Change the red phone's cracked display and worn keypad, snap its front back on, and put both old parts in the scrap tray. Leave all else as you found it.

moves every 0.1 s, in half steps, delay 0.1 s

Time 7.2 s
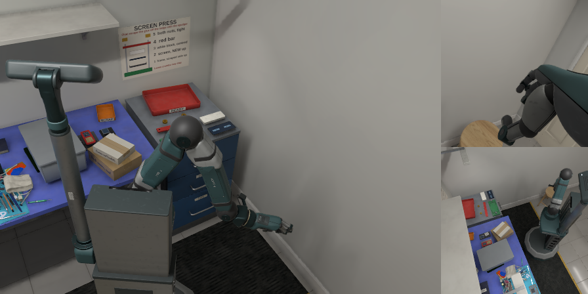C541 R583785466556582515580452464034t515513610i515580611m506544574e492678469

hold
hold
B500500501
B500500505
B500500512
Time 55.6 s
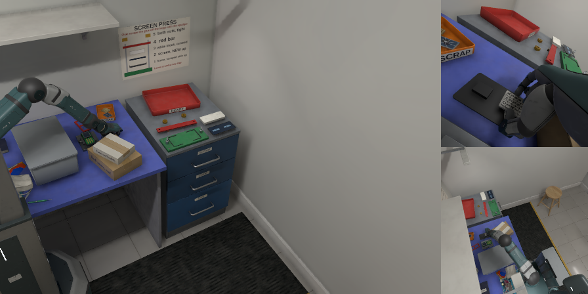C541 R387834639485596523584500554019t518523607i517569608m506544565e339717562

R506502493506508504500
R504502494503504503500m500501499
hold
hold
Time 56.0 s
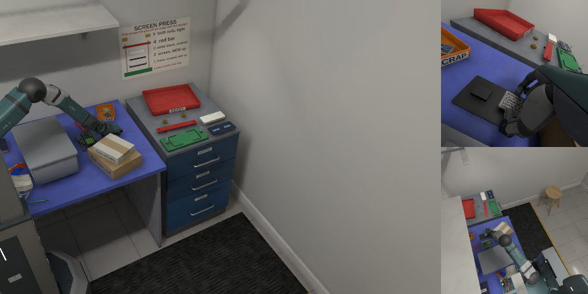C541 R387834639484595528587500550019t518523607i517569608m506544563e340717562

R506502495
hold
R506494495
R505482496
R498468490
R483454482503500501500
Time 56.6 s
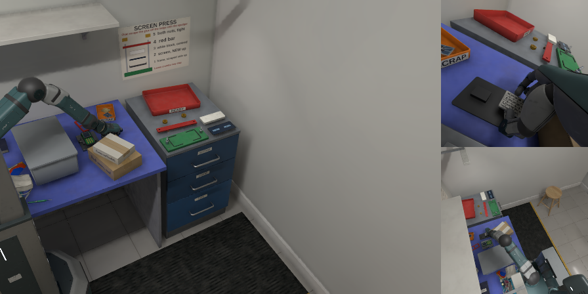C541 R387833639484595528587500550019t518523607i517569608m506545563e339716562

R463456467503498501500
R441468454503496501500
R427486448503494501500
R426498446
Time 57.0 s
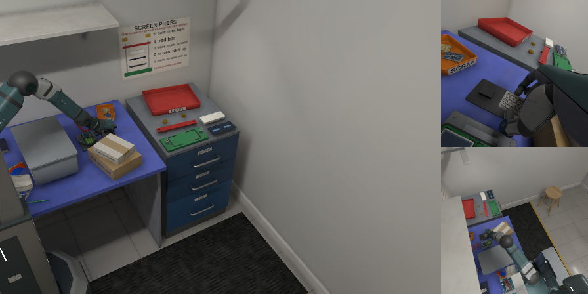C541 R378824634484594529586499551019t518523607i517569608m506545563e334705557

R436510452502496504500
R452518463501496502500
R471522476
R490520487
